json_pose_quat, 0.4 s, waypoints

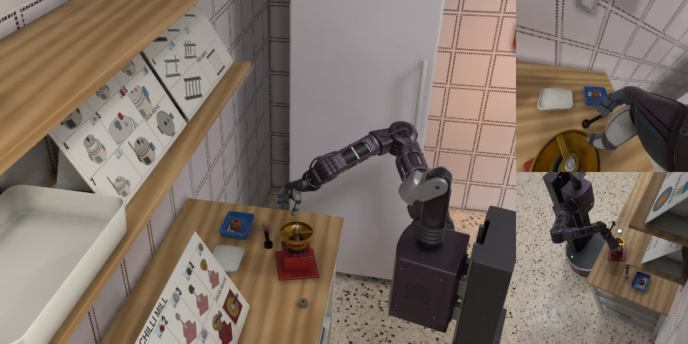R 514 -159 194, 13 28 -95, 91 -41 0, 38, tips 13 14 104, 20 65 105, 5 64 105, -8 34 56, -18 33 50. Base. Camera -122 1212 1281, 40 -75 -53, -89 -46 -3
{"arm": {"position": [0.514, -0.159, 0.194], "rotation": [0.086, -0.829, -0.536, -0.133], "gripper": 0.038, "thumb": [0.013, 0.014, 0.104], "index": [0.020, 0.065, 0.105], "middle": [0.005, 0.064, 0.105], "ring": [-0.008, 0.034, 0.056], "little": [-0.018, 0.033, 0.050]}, "base": [0.000, 0.000, 0.000]}

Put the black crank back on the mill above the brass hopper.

{"arm": {"position": [0.613, -0.229, 0.102], "rotation": [0.107, -0.781, -0.600, -0.135], "little": [-0.017, 0.033, 0.050]}}
